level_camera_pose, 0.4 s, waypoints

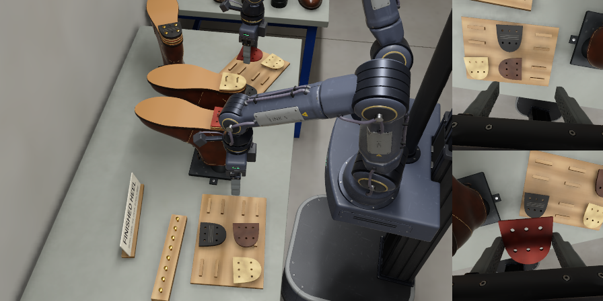R 67 967 1195, -1 100 1, 31 0 95, 70. L 16 970 715, -1 100 0, 7 0 100, 82. Base. Camera 1189, -1 77 63, 100 1 0
R517742549499600501531500595070 L504743429499600500507500600082 B500500500

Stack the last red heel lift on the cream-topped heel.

R508729527500600500519500598060 L507760407500600500502500600082
